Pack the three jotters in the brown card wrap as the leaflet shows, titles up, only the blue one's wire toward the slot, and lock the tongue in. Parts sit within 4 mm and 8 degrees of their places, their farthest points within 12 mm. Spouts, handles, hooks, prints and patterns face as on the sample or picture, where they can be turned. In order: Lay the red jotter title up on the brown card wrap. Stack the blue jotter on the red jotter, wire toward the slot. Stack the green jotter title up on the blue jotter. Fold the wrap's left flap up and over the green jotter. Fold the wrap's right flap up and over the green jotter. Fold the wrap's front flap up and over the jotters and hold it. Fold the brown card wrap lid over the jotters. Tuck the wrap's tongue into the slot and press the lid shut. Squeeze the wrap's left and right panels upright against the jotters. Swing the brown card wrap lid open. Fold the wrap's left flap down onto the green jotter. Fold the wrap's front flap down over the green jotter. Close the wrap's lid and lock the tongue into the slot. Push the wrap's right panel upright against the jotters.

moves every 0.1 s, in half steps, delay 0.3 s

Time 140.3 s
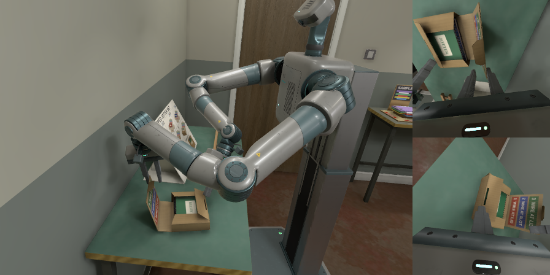C525 R509656450465578448417449479000e495575555 L460641450509595529402514487032e526595390

hold
L500500500500500500494
hold
L502498501500500500495
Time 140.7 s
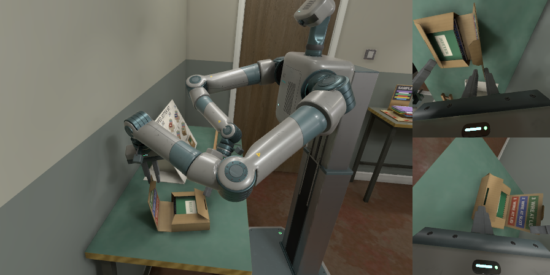C525 R509656450465578448417449479000e495575555 L460641450510595529402514487020e526595390

L502498501
L502498501500500500497
hold
L499500502500500500497
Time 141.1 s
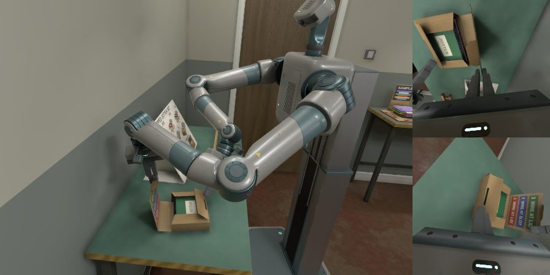C525 R509656450465578448417449479000e495575555 L460641450510595529402514487008e526595390

hold
hold
hold
hold
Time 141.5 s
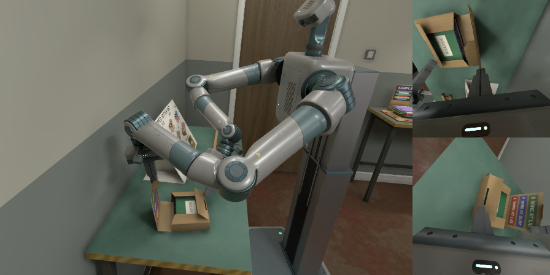C525 R509656450465578448417449479000e495575555 L460641450510595529402514488001e526595391

L515482503499498509500
L530468506499498516500
L550456508496498527500
L566456509496500534500
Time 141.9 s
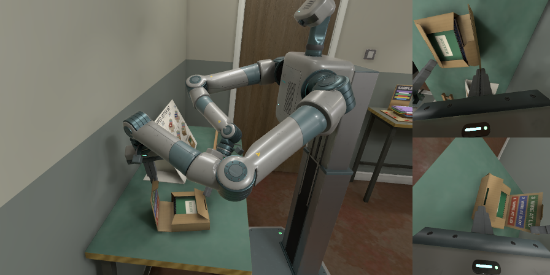C525 R509656450465578448417449479000e495575555 L460641450510595529402514488001e526595390

L578464510494500540500
L581476509496500541500
L574486509497500537500
L561494510498500528500
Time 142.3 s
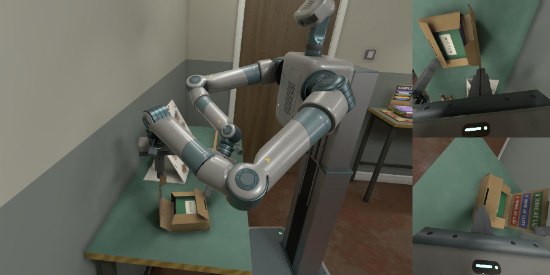C525 R509656450465578448417449479000e495575555 L469634451492596526401495487001e535597380

L540498508499500516500
L523500506499500504529
hold
hold
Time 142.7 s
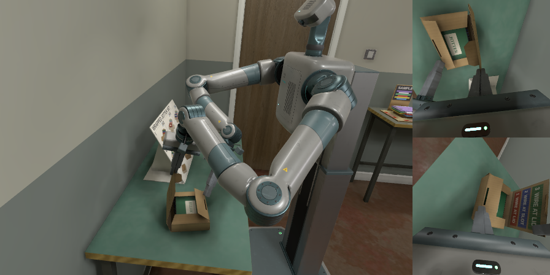C525 R509656450465578448417449479000e495575555 L479632452472593524404475487001e545599373

L501498503
L499496502
L486486500503500492500
L471472497507502483500
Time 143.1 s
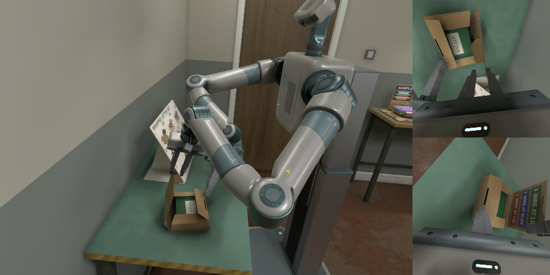C525 R509656450465578448417449479000e495575555 L480633452473593524404475487030e545600373

L441458494511502474500
L415452490515502467500
L390458487517500468500
L377468485518500474500
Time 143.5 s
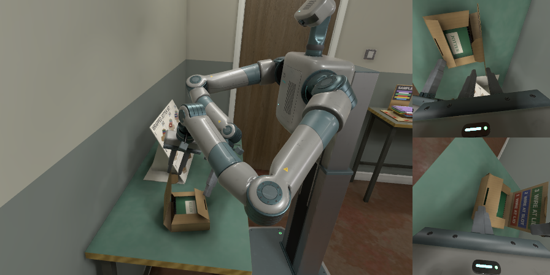C525 R509656450465578448417449479000e495575555 L476630452480594527402483487030e541597375

L369484483517500482500
L369502478515500489500
L384534474511500491500
L406566471508498491500
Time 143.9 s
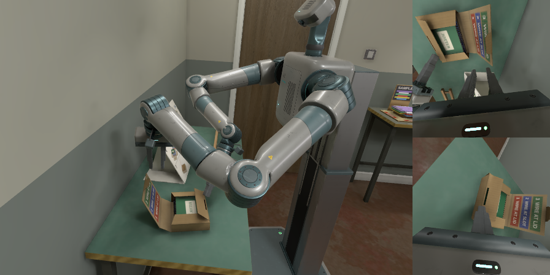C525 R509656450465578448417449479000e495575555 L457624449496593536401501487030e529591384

L438592470505498489500
L470600470503498485540
L512572479503498475540
L548536490502498465540
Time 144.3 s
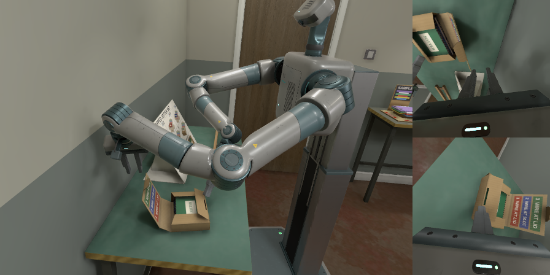C525 R509656450465578448417449479000e495575555 L441632445502590543401508488030e520587394

L580514500503500456540
L599512505503500453532
L608524506504500452500e505510496
L609536504505500450500e507508493
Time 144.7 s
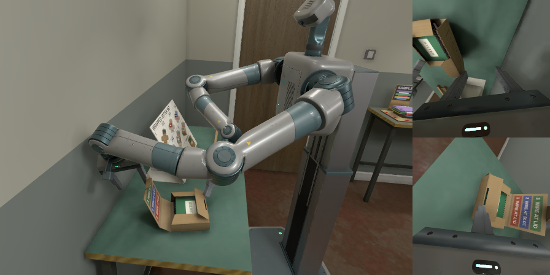C525 R509656450465578448417449479000e495575555 L445640442517588545404525487111e518588398

L609546504505500450500e505506493
L606550505506500453500e507510493
L601548504505500465500e521518476
L595542502e542526453
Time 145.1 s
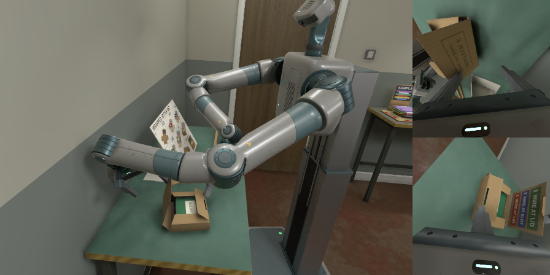C525 R509656450465578448417449479000e495575555 L462645443539579548414550488116e519590397

L584530502499500504500
L568518503496500527500
L555510504496500541500
L546506507495500545500
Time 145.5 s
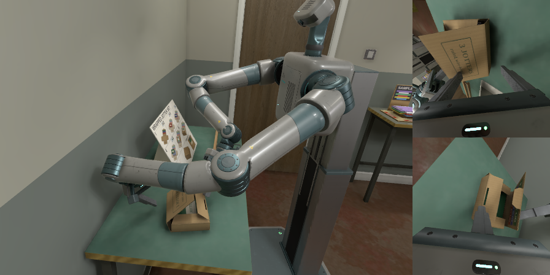C525 R509656450465578448417449479000e495575555 L477653444550571549422562489116e526593390

L534506507496502541500
L523504506497502532500
L514504505498502520500
L508504503500500510500
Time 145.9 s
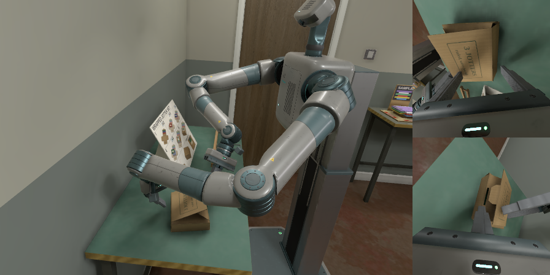C525 R509656450465578448417449479000e495575555 L485655444533582546410542487116e539595375

hold
hold
hold
R502512501502514508500
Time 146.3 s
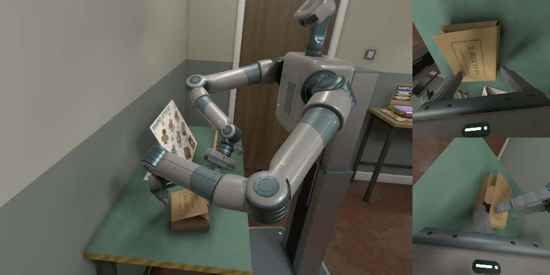C525 R509657450465578448417449479000e495575555 L486655445525585546407534488116e543595371

R501506498498524520500
R506506499496524534500e524556441
R513504499493516542500
R516504501493508546500
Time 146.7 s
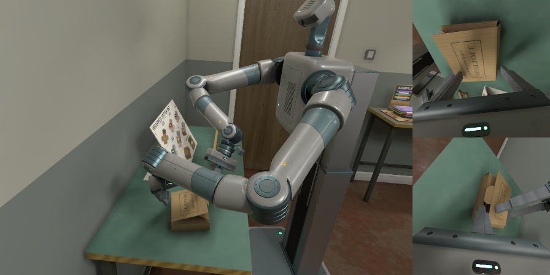C525 R509657450459576450418445483000e496578553 L487655445525585546407535488116e543595371

R520504502494504547500
R520502502494502544500
R518500502494500540500e531554466
R513498502495500528500e522540481
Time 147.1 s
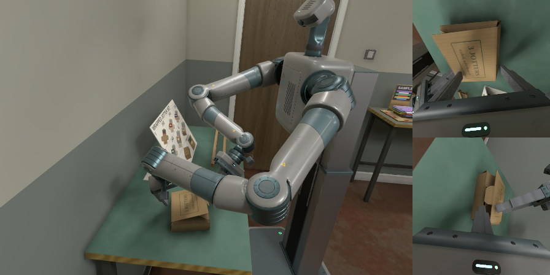C525 R510657450439562451433427491000e501587544 L487655444526585546407535488116e543595371

hold
hold
hold
hold
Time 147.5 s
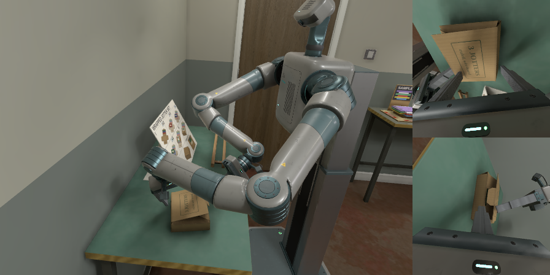C525 R512657450429549449447416493000e505594540 L487655444525585546407535488116e543595371

R499500502501500503500e503510507 L496500502500500500488
R497500501499500504500e505518511 L494502501
R494502501498500506500e508526517 L492502502499500502500
R493502503498500506500e508524517 L493504500499500504500
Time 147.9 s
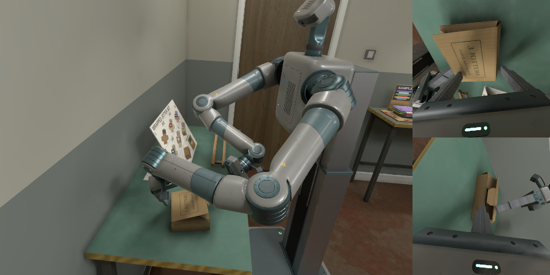C525 R512658450429548449448415493000e505595540 L487655444526585546407535488104e543595371

R496502502e507520515 L494502501498500506500
hold
hold
hold
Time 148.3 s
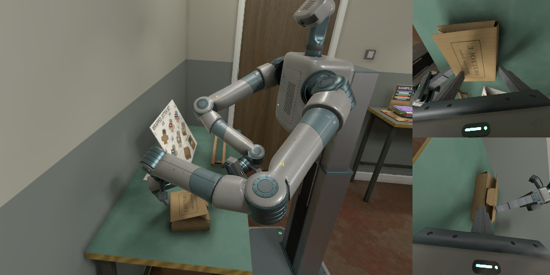C525 R511658450427546449450414494000e506599542 L486656444525585546407534488104e543595372

R508496488499500504500
R514492473500500507500e516522480
R516490455500500507500e527536475
R511490449
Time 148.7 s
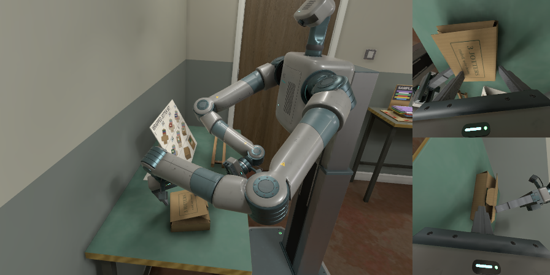C525 R511658449427545449451413494000e506599542 L485656444525586546406533488104e543595372

R502490455499500504500
R492494470498500506500
R486496485498500506500e504506498
R485498494498500506500e503512509
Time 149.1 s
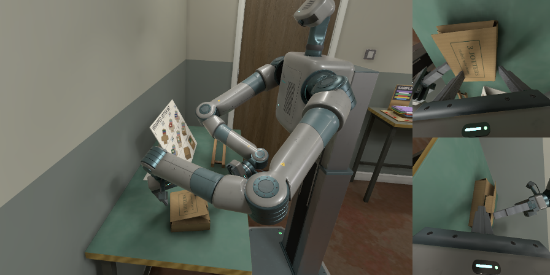C525 R513657442425543449453412494000e510604537 L485656444524586546406533488104e543595372

R490498500e504512512
hold
hold
hold
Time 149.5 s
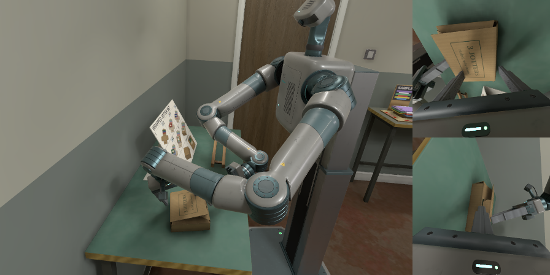C525 R511657440424540449456410494000e511606537 L485656444524586546406533488104e543595372

R499500502 L502502501499500504500
L503504502499500509500
R501502503 L503506502499500512500
L506506502498500513500
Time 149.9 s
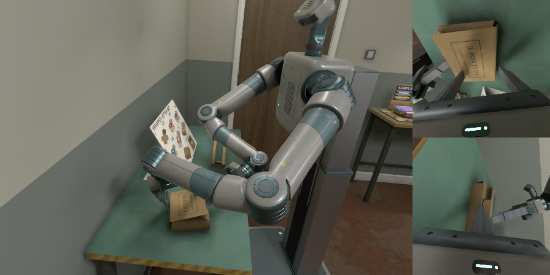C525 R511657440424540449456410494000e511606538 L485656444524586546406533488104e543595371

hold
hold
hold
L502502501
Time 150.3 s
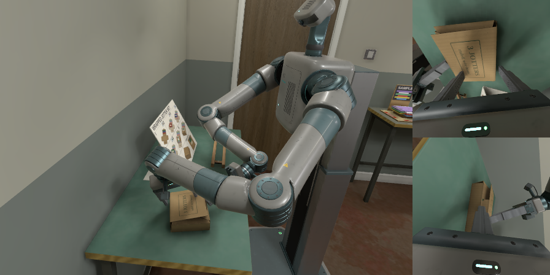C525 R511657440424540449457410495000e512606538 L485656444519587545405527487104e545595370

hold
hold
hold
hold
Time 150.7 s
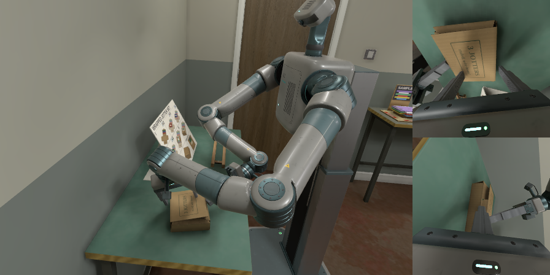C525 R511657440424540449457410495000e512606538 L486656444518587545404527487104e546595369

R506504502501500491500 L508502503498500503500
R512506504503500485500 L512504504498500506500
R512510504 L515506503498500511500
R512510504501500491500 L515508503498500513500
R508512503 L511510502497500515500
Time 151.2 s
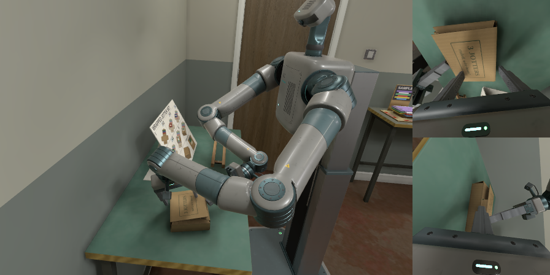C525 R511657440425542449454411494000e511606538 L486657444517588545404526487104e546595369

R503508502 L506510502499500516500
L503510502498500518500
L502512501496502519500
L503516502496502519500
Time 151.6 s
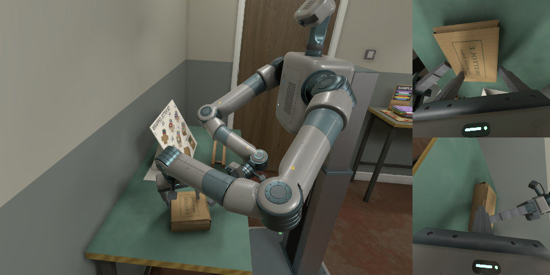C525 R512658440426545449451413494000e512607539 L487658445511589544403518487104e550595366

R502502501 L502516501498502518500
L502520501498500513500
L502522501498500511500
hold
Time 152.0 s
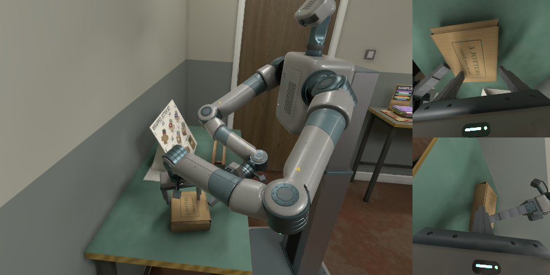C525 R513658440427545449451413494000e512607539 L488657445504590543401510487104e553595364

hold
hold
R512496508500500493500 L500516500497500501500
R521494515502498487500 L496508499499500494500
R529492532501498477500 L493502500497500493500
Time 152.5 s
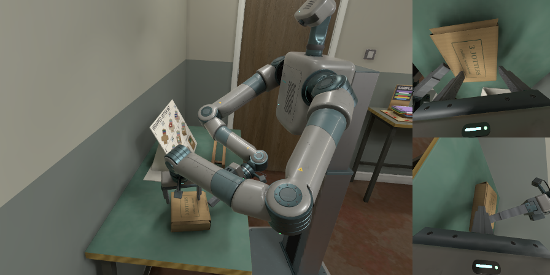C525 R513659440427545449451413494000e512607539 L488657445503590544401509487104e553595364

R527490545500496471500e475482553 L493492500499500497512
R524490550500496471500 L493478500498500503500
R518490544500496476500 L497468501498500506500
R514494529 L499470502
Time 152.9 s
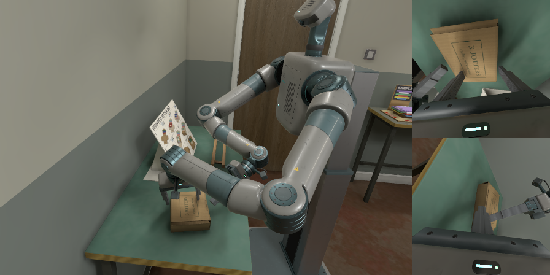C525 R516658444432553449442419492000e510607543 L487658444507590544402514487112e551595366

L499482502499500504500
R504498505499500497500
hold
hold
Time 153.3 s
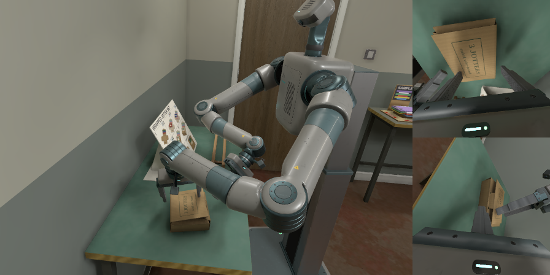C525 R518657449439560448434425491000e507604550 L486654444505590543402512487116e551593365

hold
hold
hold
R494502498500500507500
R487502494499502516500 L503500502
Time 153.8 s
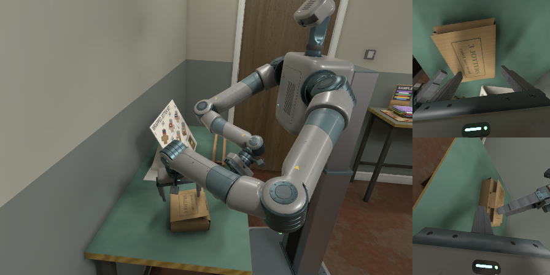C525 R518657449439560448434426491000e507604550 L486654444505590543402512487117e551593365

R478504490499504526500 L508506503
R474504485500504532500 L512512504
R471504485500504529500e510506468 L512518504
R471502490500502522500 L511518502
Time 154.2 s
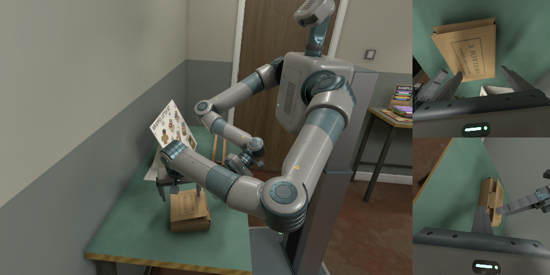C525 R516658448435556448439421492000e508605548 L486654444505590543402512487116e551593365

R478500492498502513500 L506514502
hold
hold
hold
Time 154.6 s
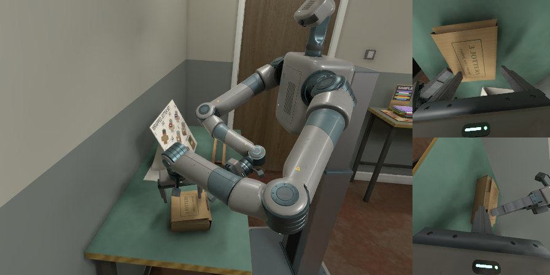C525 R512658446427546449450414493000e510606544 L487656444505590543402512487116e552594364

hold
L503508502499500504500
L503514502
L503520502498500506500
L503524502498500506500
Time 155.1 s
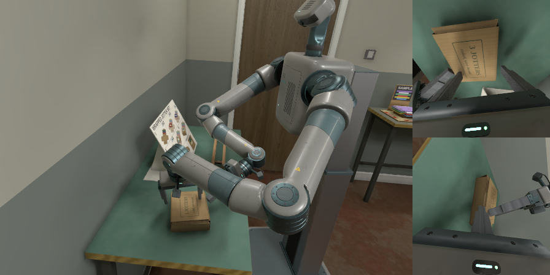C525 R511658446427545449451413494000e510606544 L487657444505590543402512487116e552595365

L503526502497500508500
L503532502
R499500502 L503534502499500509500
L503536502498500511500
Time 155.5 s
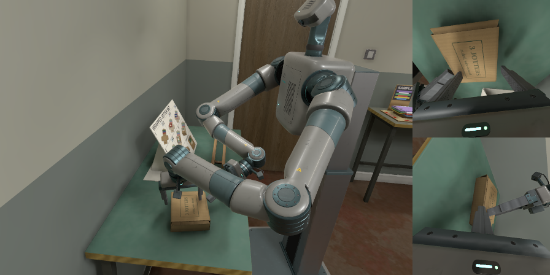C525 R511658446427545449451413494000e510606544 L487658444504590543401510487116e553595364

hold
L502536501
hold
hold
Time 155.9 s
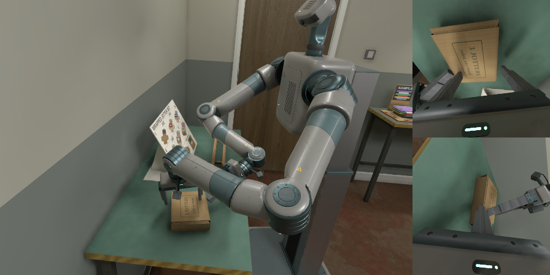C525 R511658446427545449451413494000e510606544 L487658445504590544401511487116e553595364

L502526501496500509500
R502500501 L502516501495500507500
R506500502 L502508501
R511498505 L502498501495500507500
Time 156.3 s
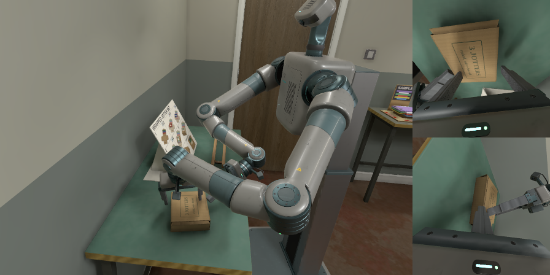C525 R511658446427545449451413494000e510606544 L487658445505590544401512488117e552595365

R518498505 L502488501
R522498508 L502482501
R520496506 L502482501
L501484503
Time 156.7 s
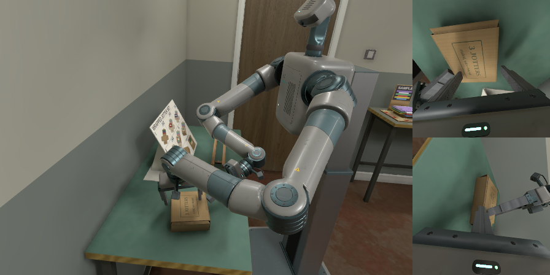C525 R512659446427545449451413494000e510607544 L487658445506590543402513488116e552595365

hold
hold
hold
hold
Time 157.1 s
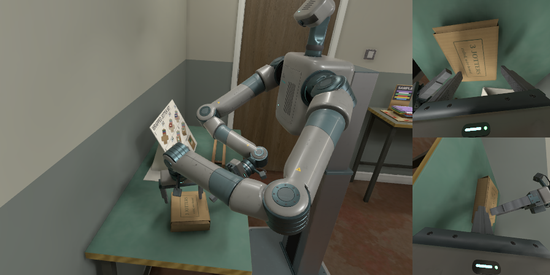C525 R514658447427545449450413494000e511608544 L488656444504590543401510487117e552594364

R502498511501500491500 L507492483498500503500
R501496523504502481500 L513486463495500507460
R500494539507502468500e477474545 L518480442493500510460
R502494547508504460500e470466557 L522476430492502512460
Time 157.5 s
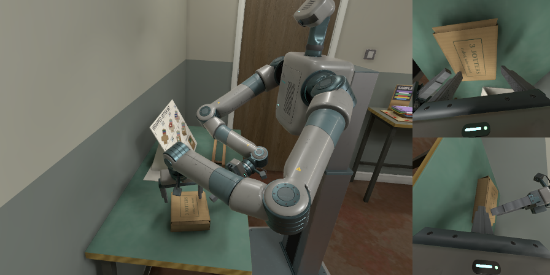C525 R514658447427546449450413494000e511608544 L487656445504590542401510487117e553594364

R501492554510504454500e467460565 L523478424489502512486
R502492557510506451500e470458569 L524482419489502509500
R502490557511506449500 L523490417487502505500
R502490557511504449500 L522496415486500503500
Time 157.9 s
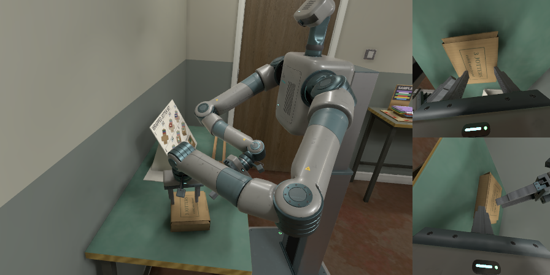C525 R514658452435559453436423491000e507603552 L490653435499592539401504488070e560589357

R495492553511504449500 L521502413483500500500
R484494547512504450500 L520508414481500499500
R463500536516506453500 L520522422480500498500
R446506526520506453500 L518538435478500497500
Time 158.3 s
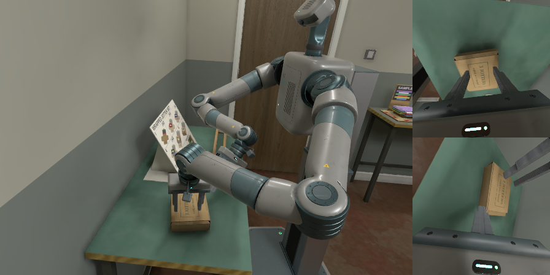C525 R514657461453578459418445489000e502596563 L493651422496594533401500488070e567584352

R431508518522504454500 L514546459477500499500
R425508514523504453500 L507546483478500497500
R423508510522504454500 L503532499484500499500
R426508505521504459500 L501516506
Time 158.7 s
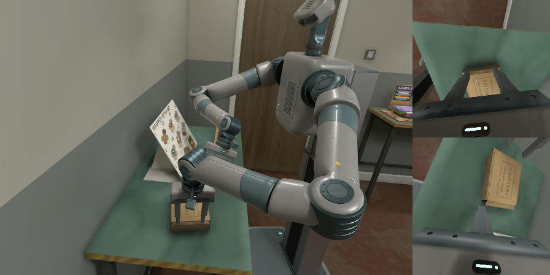C525 R508657467474591468406469488000e499588569 L496655410497597522401500488070e570582350

R439510490518504471500
R455510474514502483500 L502498504
R475506466 L502496511
R489502466506500499500 L501496523
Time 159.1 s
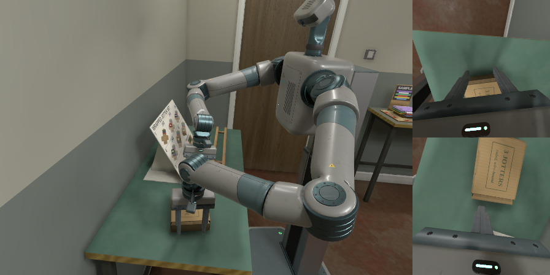C525 R495659468497598481401495487000e497582564 L497661408498599514401500488070e568585352

R499498470 L500494532
R502496472 L499494533
R504496476 L498496528
R504498481 L500498522
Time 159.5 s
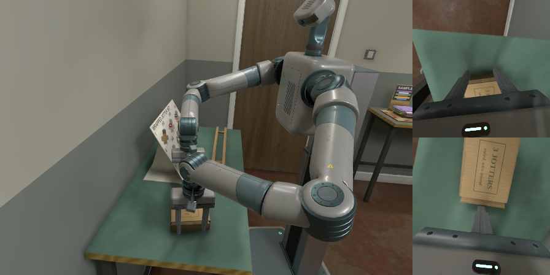C525 R491660462502599486401501488000e497581556 L497661410498599514401500488070e567585352

hold
R504496491
hold
hold
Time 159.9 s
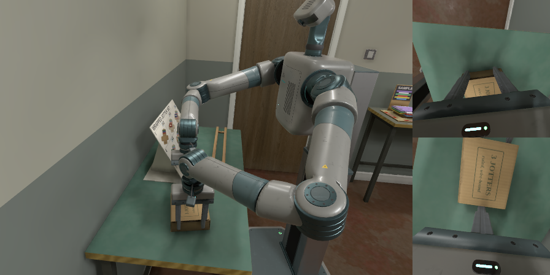C525 R491660459502599487401500488000e497581552 L496660413498599513401500488070e565586354

R506496499 L501498506
R504496508e498500513 L502496497
R502492518493500500500e495496528 L505494486504500501500
R500490529493500500500 L507488476506500502500
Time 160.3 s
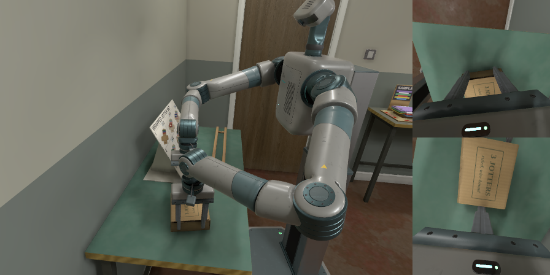C525 R490660459501599488401500488000e497581552 L496660413498599512401500488070e565586354

R501480534488500499500 L508478471511500502500
R505472532487500498500 L508470474513500502500
R503474524 L506472480512500501500
R503482514
